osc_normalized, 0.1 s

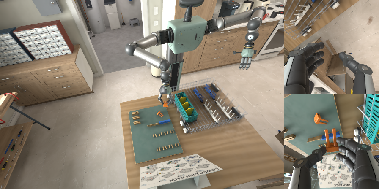R 558 -365 184, 41 -12 -90, 28 96 0, 28, tips 0 -21 145, 23 20 146, 0 24 147, -23 17 145. L 472 343 299, 28 1 -96, -74 64 -21, 35, tips 0 27 145, 23 -26 146, 0 -26 146, -23 -26 147. Base. Camera 1146 -615 1014, -66 8 -75, 23 97 -10

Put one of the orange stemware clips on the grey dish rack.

[-0.002, 0.010, 0.005, -0.004, -0.001, 0.000, 0.80, 0.000, 0.000, 0.000, 0.000, 0.000, 0.000, 0.000, 0.000, 0.000, 0.000, 0.000, 0.000, -0.002, 0.012, -0.003, -0.004, -0.001, 0.000, 0.43, 0.000, 0.000, 0.000, 0.000, 0.000, 0.000, 0.000, 0.000, 0.000, 0.000, 0.000, 0.000, -0.013, 0.084, 0.067]
